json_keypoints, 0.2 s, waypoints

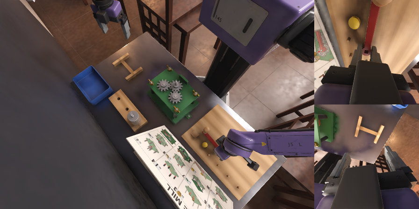R 497 -274 265, 0 0 -100, 55 -83 0, 94. L 423 355 35, 0 8 -100, -100 6 0, 25. Base. Camera 633 249 736, -16 -32 -93, -80 59 -6
{"right": {"points": [496.5, -274.0, 385.2, 465.2, -226.7, 265.1, 528.1, -321.8, 265.3]}, "left": {"points": [422.9, 345.1, 154.5, 400.8, 355.9, 34.9, 445.6, 353.3, 34.8]}, "base": [0.0, 0.0, 0.000]}

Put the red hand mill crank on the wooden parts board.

{"right": {"points": [496.6, -275.0, 385.0, 465.0, -227.4, 265.1, 528.0, -322.5, 265.0]}, "left": {"points": [422.9, 345.2, 145.3, 405.7, 355.6, 25.7, 440.5, 353.3, 25.6]}}
